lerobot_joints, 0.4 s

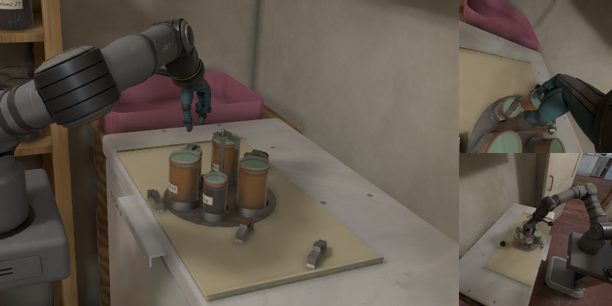R joints -114 -65 -78 119 -77 53 23, 464 116 157, 0 0 -100, 80 61 0, 19, tips 13 17 105, 13 61 105, 6 36 60. Torso joints 554. Base. Camera 71 -927 562, 38 84 -39, 92 -39 5
{"j1.pos": -114.3, "j2.pos": -65.0, "j3.pos": -78.1, "j4.pos": 119.3, "j5.pos": -76.6, "j6.pos": 52.5, "j7.pos": 23.4, "grip.pos": 23, "thumb_x.pos": 12.9, "thumb_y.pos": 17.4, "thumb_z.pos": 104.5, "index_x.pos": 13.1, "index_y.pos": 61.2, "index_z.pos": 105.3, "middle_x.pos": 5.6, "middle_y.pos": 36.3, "middle_z.pos": 59.6, "t1.pos": 554.1, "forward.pos": 0.0, "left.pos": 0.0, "turn_left.pos": 0.0}

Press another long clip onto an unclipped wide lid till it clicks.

{"j1.pos": -107.4, "j2.pos": -69.3, "j3.pos": -75.9, "j4.pos": 109.4, "j5.pos": -67.3, "j6.pos": 58.5, "j7.pos": 2.6, "grip.pos": 24, "thumb_x.pos": 13.1, "thumb_y.pos": 16.4, "thumb_z.pos": 104.5, "index_x.pos": 13.2, "index_y.pos": 61.8, "index_z.pos": 105.3, "middle_x.pos": 4.8, "middle_y.pos": 36.9, "middle_z.pos": 61.4, "t1.pos": 554.2, "forward.pos": 0.0, "left.pos": -0.1, "turn_left.pos": 0.0}
